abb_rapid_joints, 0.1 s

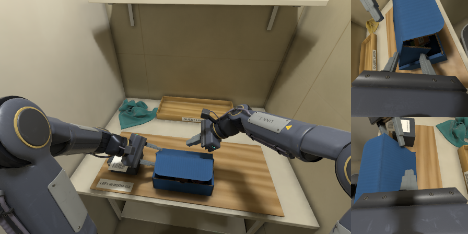R joints -27 35 -7 89 -144 -51 -103, 481 81 188, 1 71 -70, 97 16 17, 0. L joints -15 14 -44 119 57 57 -1, 424 202 136, 37 -71 -60, -77 13 -63, 51. Torso joints 438. Base. Camera 55 23 663, 75 20 -63, 26 -97 0
T_ROB_R: MoveAbsJ [-26.8,34.7,-6.8,89.4,-144.5,-51.3,-103.3], vmax, fine, tool0;
T_ROB_R: g_MoveTo 0.0;
T_ROB_L: MoveAbsJ [-15.2,14.4,-43.7,119.1,57.1,57.5,-1.0], vmax, fine, tool0;
T_ROB_L: g_MoveTo 50.8;
Set_torso [438.0];
Set_base [0.0,0.0,0.0];

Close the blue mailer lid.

T_ROB_R: MoveAbsJ [-31.5,38.2,-7.7,87.3,-143.9,-51.9,-92.8], vmax, fine, tool0;
T_ROB_L: MoveAbsJ [-15.3,14.5,-43.7,119.0,56.8,57.6,-0.6], vmax, fine, tool0;
T_ROB_L: g_MoveTo 50.1;
Set_base [0.2,0.1,0.0];
